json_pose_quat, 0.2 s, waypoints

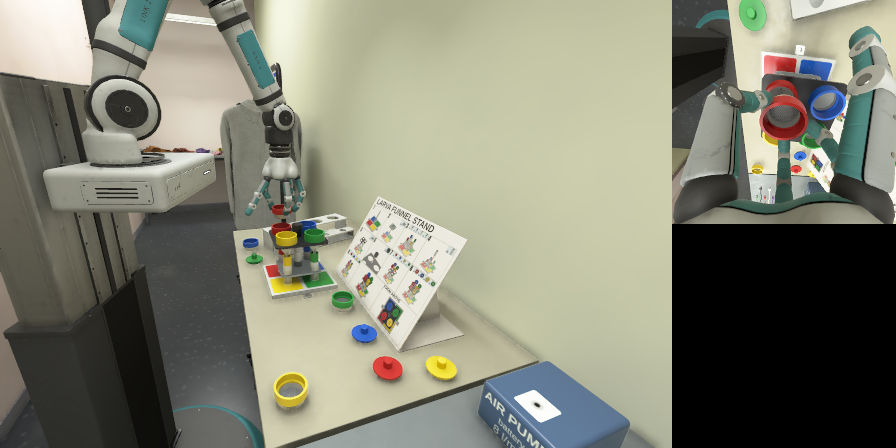R 345 211 220, 0 0 -100, 85 -52 0, 55, tips 0 -35 147, 98 -31 140, 21 28 147, -21 29 147, -104 -34 137. Base. Camera 442 -684 473, 7 94 -32, 100 -7 2
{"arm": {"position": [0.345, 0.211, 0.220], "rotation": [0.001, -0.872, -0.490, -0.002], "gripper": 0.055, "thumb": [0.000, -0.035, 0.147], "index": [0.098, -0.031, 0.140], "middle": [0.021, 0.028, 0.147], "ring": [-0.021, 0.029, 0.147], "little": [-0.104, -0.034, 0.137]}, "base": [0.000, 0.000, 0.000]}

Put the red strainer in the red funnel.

{"arm": {"position": [0.341, 0.207, 0.209], "rotation": [0.001, -0.868, -0.497, -0.002], "gripper": 0.040, "thumb": [0.000, -0.030, 0.145], "middle": [0.019, 0.024, 0.146], "ring": [-0.018, 0.025, 0.145]}}
